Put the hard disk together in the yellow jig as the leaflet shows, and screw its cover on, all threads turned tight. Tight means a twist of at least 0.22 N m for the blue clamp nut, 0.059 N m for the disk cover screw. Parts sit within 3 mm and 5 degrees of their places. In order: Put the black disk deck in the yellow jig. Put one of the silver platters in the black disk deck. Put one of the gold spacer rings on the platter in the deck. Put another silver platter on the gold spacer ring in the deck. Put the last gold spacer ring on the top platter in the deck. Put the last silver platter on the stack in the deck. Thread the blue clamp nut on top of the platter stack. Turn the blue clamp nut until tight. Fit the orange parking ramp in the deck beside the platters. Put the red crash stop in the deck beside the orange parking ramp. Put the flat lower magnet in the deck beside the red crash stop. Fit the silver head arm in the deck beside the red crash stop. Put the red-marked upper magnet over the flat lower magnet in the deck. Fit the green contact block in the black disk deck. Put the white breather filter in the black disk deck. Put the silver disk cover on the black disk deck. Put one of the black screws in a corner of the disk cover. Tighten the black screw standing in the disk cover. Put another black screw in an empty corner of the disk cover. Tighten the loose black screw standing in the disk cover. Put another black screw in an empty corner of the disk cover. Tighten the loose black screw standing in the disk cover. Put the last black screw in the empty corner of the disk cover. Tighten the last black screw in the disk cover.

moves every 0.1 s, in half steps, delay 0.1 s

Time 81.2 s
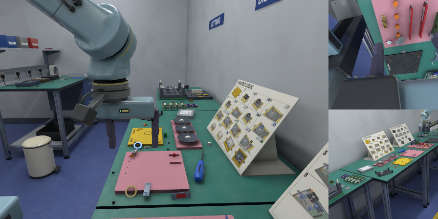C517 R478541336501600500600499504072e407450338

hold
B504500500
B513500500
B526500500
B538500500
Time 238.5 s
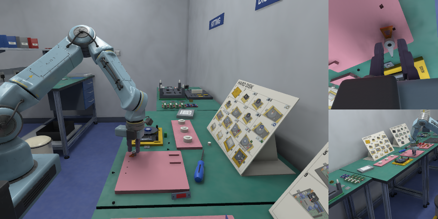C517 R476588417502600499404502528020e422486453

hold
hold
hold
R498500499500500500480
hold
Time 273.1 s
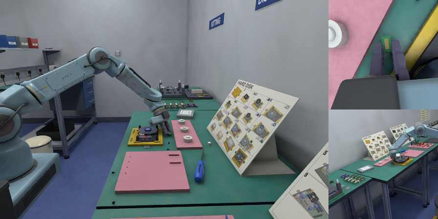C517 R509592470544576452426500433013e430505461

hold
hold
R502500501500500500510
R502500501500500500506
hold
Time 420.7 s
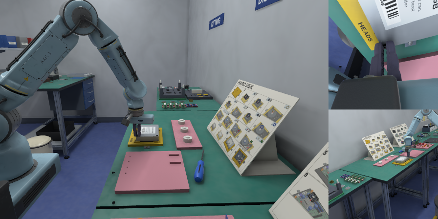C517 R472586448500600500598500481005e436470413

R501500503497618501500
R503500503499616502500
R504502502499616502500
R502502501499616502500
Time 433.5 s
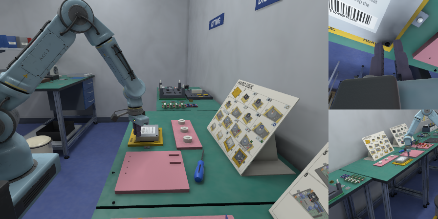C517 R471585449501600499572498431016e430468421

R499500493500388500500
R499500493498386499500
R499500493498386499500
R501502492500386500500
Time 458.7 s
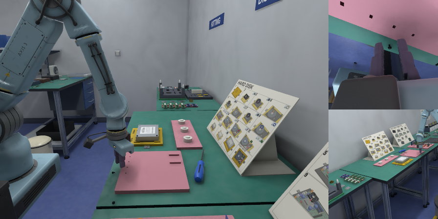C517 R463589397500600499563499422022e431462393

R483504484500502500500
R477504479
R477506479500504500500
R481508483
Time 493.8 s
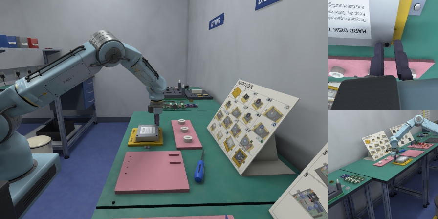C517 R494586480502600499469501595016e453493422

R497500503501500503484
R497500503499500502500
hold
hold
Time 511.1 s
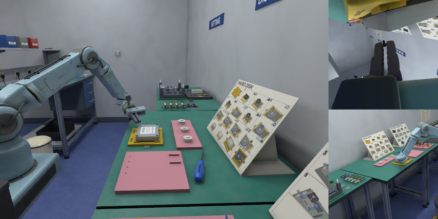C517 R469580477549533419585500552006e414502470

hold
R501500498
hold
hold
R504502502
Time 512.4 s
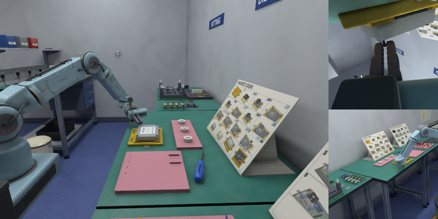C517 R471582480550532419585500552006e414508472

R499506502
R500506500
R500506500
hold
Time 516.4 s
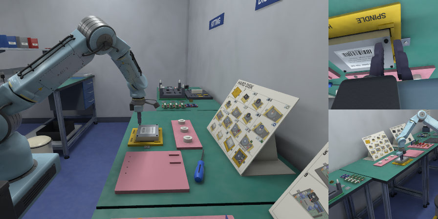C517 R471583480502600499493501600016e447483419

hold
R501508498501508503500
R502514496501518503500
R502512496499524502500
R498508499500522500500
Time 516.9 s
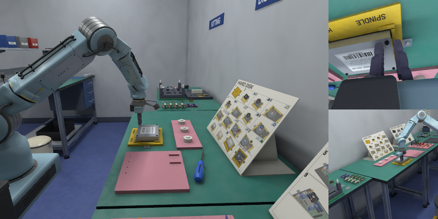C517 R471585479501600499500501600016e448484419

R498506499500518500500
R498506499500512500500
R499504502
R499504502
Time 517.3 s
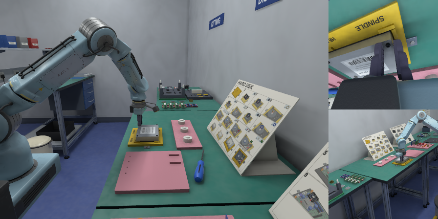C517 R471586479500600499513501599016e447484420

hold
hold
R499500502500500500495
R500500504500500500484
R499498506
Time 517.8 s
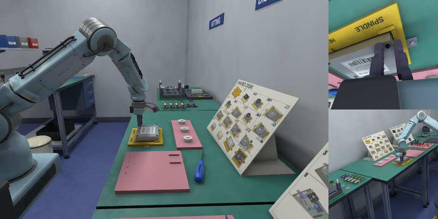C517 R471586479500600499513501599016e447484420

hold
hold
R500500500500504500500
R500502500500528500500
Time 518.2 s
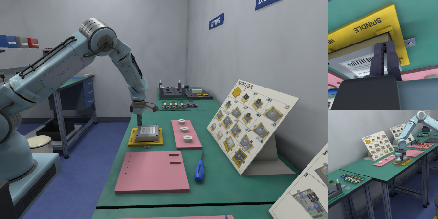C517 R471586480500600499513501599005e447484421

R499502502500556500500
R499502502500584500500e486492516
R497502501500602500500
R497502501498610499500
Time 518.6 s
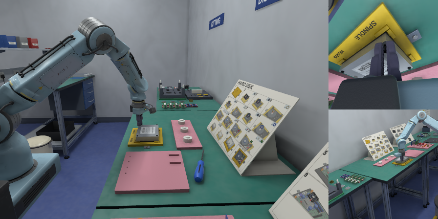C517 R471586480500600499550500586005e445483423

R497502503498612499500
R499502502500612500500
R502502501500612500500
R501502503497614501500
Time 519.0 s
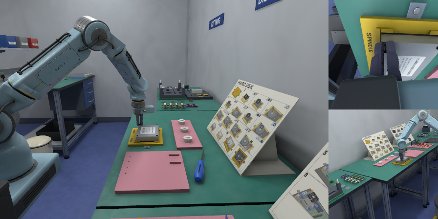C517 R470586481500600499598500521005e439480429

R499502502499612502500e478496525
R499502502500612500500
R502502501498610499500
R501502503497612501500
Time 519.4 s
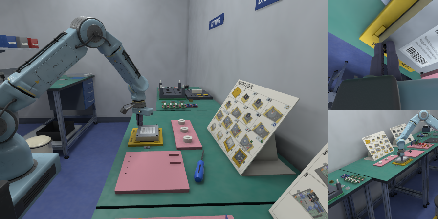C517 R471586481500600500580500440005e433479435

R502502501499612502500
R503502499500610500500e478502525
R503502499498612499500
R503502499498612499500
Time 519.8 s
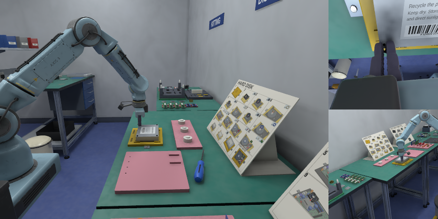C517 R471586481500600500508500400005e427479441

R502502501500612500500
R503502499500612500500
R501502498500612500500
R501504498499612502500e475510531
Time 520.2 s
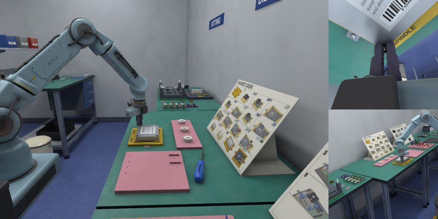C517 R472585481500600500431500428005e421480448

R502504496499612502500
R502504496498612499500
R499504497498612499500
R496504498498612499500e470518533
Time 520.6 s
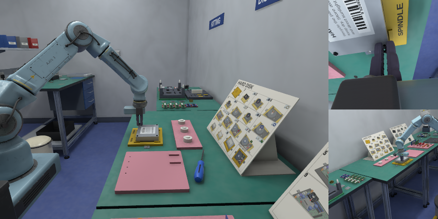C517 R472585481501600500400501504005e414482455

R497504497498610499500
R497504497500598500500
R499504497500582500500
R499504497499558502500
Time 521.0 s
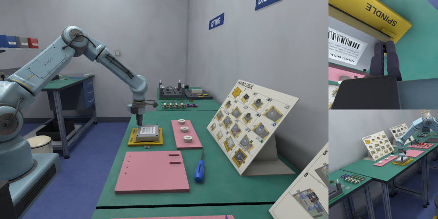C517 R471585481501600500434501575005e407486462

R498504499499536502500
R498504499500516500500
R498504499498504499500
hold
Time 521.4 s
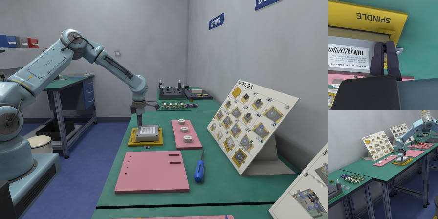C517 R471585481501600500460500591005e405489465

hold
R502500495500498500510
R505498494501494498500
R507498494501470498500
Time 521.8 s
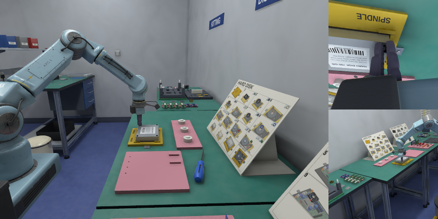C517 R471585481501600499460501592006e405489465

R505498498500440500500
R504498500500412500500
R505498504500396500500
R504498506500388500500
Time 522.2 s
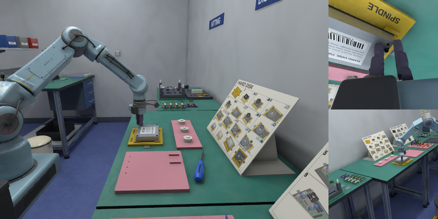C517 R473585480502600500427502568016e408485461

R503500508500386500500e539482461
R501500507500384500500
R500498509500386500500
R497498507500386500500
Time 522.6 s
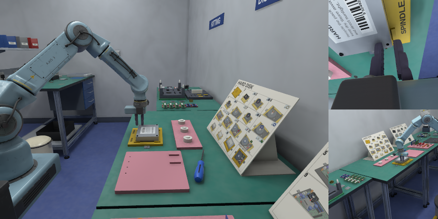C517 R473585481502600500401502489016e416481453

R496498505500388500500
R496500505498386499500
R494500504498386499500
R494500504500386500500
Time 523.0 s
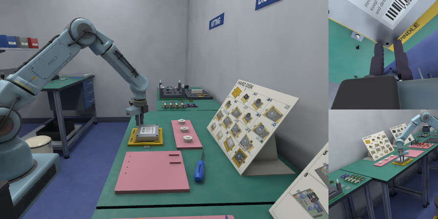C517 R473585482501600500443501418016e422479447

R493500501500386500500
R494500499498386499500e530496467
R492500499498386499500
R495500496500386500500
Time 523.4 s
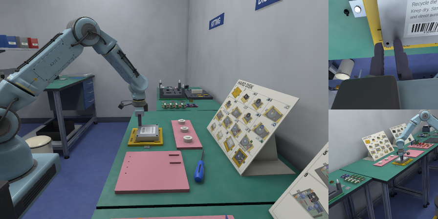C517 R471585483501600500526499403016e428478440

R494500495500386500500
R496500494500386500500
R496500494498386499500
R499502493498386499500
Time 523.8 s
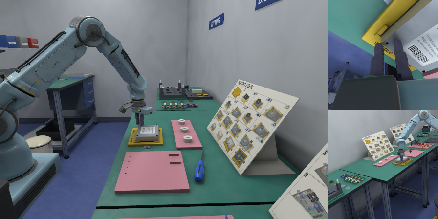C517 R470585482501600500590499457016e434478433

R500502491500386500500
R502500490500386500500
R503500493500386500500e532512464
R504502495500388500500e531514466
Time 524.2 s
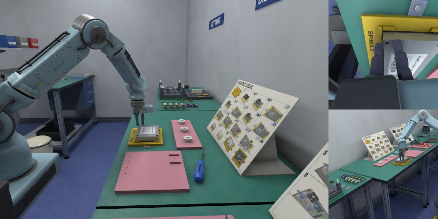C517 R470585480501600499592499540016e439479427

R507502494500390500500
R506500496500390500500
R506500496500394500500
R507502499500402500500
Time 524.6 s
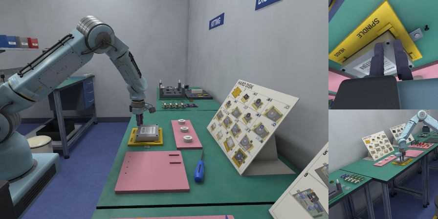C517 R471586479501600500531500595016e446483421

R506502501498414499500
R504502500498436499500
R501502503500460500500e511510490
R501502503500480500500
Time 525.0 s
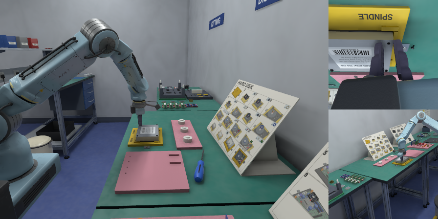C517 R472586479502600499468501595016e449485418

R502500501500492500500
hold
hold
hold
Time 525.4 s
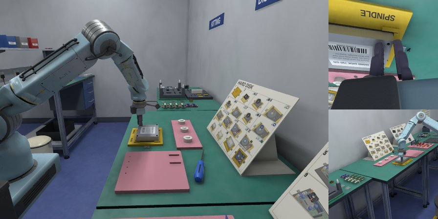C517 R472586479502600500459501591016e450486417

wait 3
R497500501
hold
R500500500
hold
R500500500500500500495
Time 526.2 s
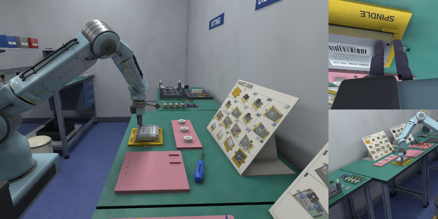C517 R472586479502600500459501591016e450486417

R498500504499500502500
R498500505499500502485
R498500505
hold
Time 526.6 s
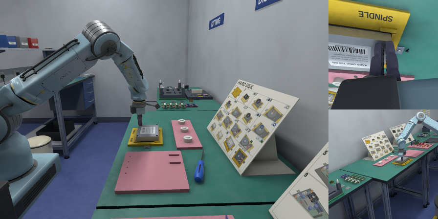C517 R472586480501600499459501591000e450487417

hold
hold
hold
R500500500500512500500
R498500499500538500500
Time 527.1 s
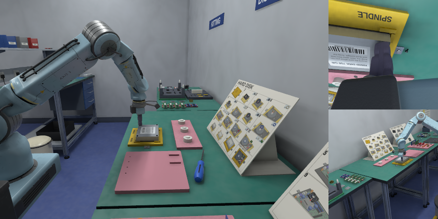C517 R471586480501600499459501591000e450487418

R498500499500566500500
R497502501500588500500
R497502501500604500500
R497500501500610500500e481488518
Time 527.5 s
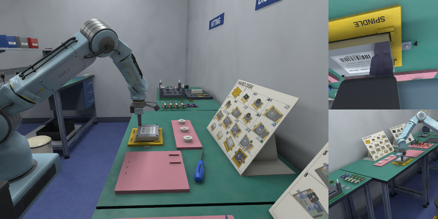C517 R471586480501600499503501600000e448485420

R497500501500610500500
R499500502500610500500
R498500504500612500500
R499500502500614500500
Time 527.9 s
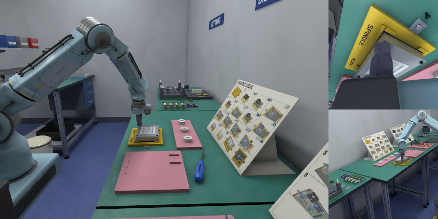C517 R471586480500600499576500565000e443482425

R499500502498616499500
R499500502498614499500
R501500503500612500500
R501500503500614500500
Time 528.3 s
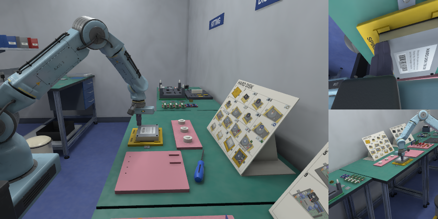C517 R471586481500600499600500495000e437480431

R501500503497614501500e477496527
R501500503497614501500
R502500501500614500500
R502500501500614500500
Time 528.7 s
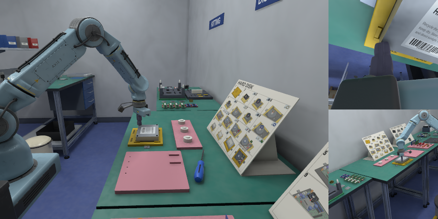C517 R471586481500600499552499415000e431479437

R502500501498614499500
R502502501498614499500
R500500500498614499500
R502500496500614500500
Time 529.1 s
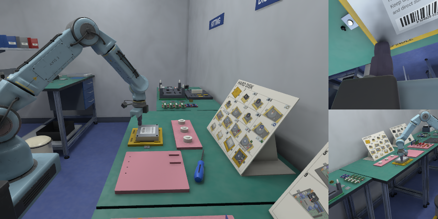C517 R471586482500600499469499405000e424479444

R503502499500612500500e477508527
R501502498499614502500
R501502498497616501500
R499502497498616499500
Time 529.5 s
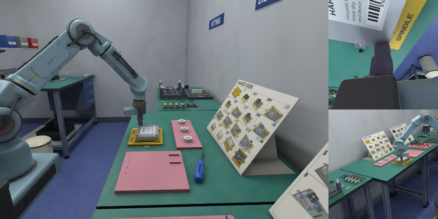C517 R472585481500600500408500461000e418480451

R499502497498614499500
R500502496500612500500
R501502498498610499500e473520532
R499502497498598499500
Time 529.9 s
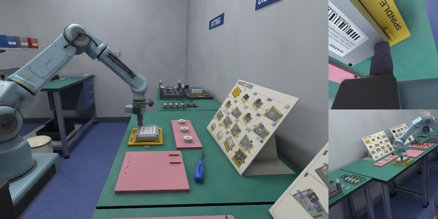C517 R472585481500600500411500545000e411484459

R499502497500582500500
R498502499500558500500
R498502499498534499500
hold
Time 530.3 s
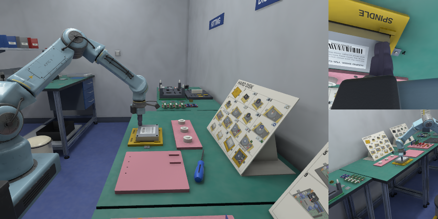C517 R472585481500600500454500589000e406488464

R500502500500504500500
R500502500
hold
R501500498500498500510
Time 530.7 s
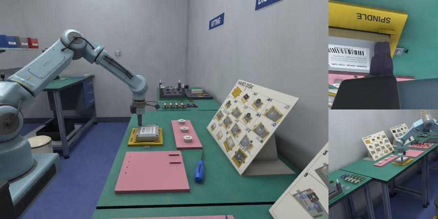C517 R471585481501600499460501592000e405489465

R502498496
R504496495501492498500
R504496495501468498500
R505498498501438498500
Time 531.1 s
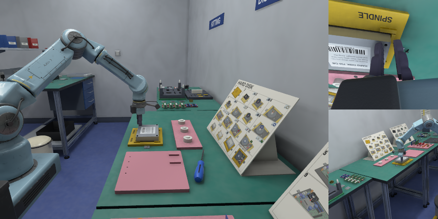C517 R472585480501600500458501591016e405488465

R506500501500412500500
R505498504500394500500
R504498506500388500500
R503498508500386500500e537482462
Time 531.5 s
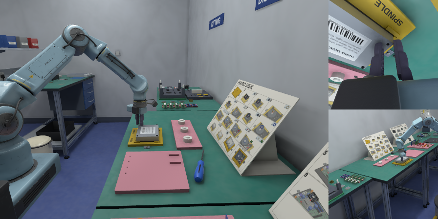C517 R473585480502600500413501550016e410484459

R501500507500386500500
R499498506500386500500
R497498507500386500500
R497500507500384500500
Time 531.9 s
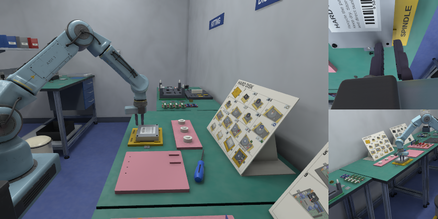C517 R473584481502600500406501467016e418480451

R496500505500384500500
R494500504500386500500
R492500503498386499500
R493500501498386499500e528496467
